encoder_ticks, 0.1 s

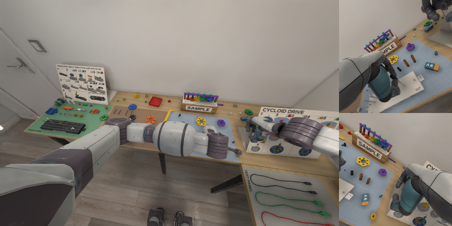R joints 77 86 -92 130 37 -51 65, 502 -381 150, 0 0 -100, 100 0 0, 10, tips 24 37 133, 26 80 135, 9 54 93. L joints 59 15 -87 118 9 -104 89, 464 -161 83, 6 0 -100, -100 0 -6, 1, tips 24 -41 133, 27 -68 135, 9 -56 79. Torso joints 554. Base. Head 9 50. Camera 124 11 710, 64 10 -76, 15 -99 0
2924,3026,1000,3531,2469,1472,2782,10,24,37,133,26,80,135,9,54,93,2718,2214,1058,3392,2153,867,3062,1,24,-41,133,27,-68,135,9,-56,79,554,0,0,2048,2145,2615

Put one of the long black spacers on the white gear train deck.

2924,3026,1000,3531,2469,1472,2782,10,24,37,133,26,80,135,9,55,92,2718,2214,1054,3388,2146,870,3063,0,25,-47,130,28,-63,132,9,-56,79,554,0,0,2048,2145,2615
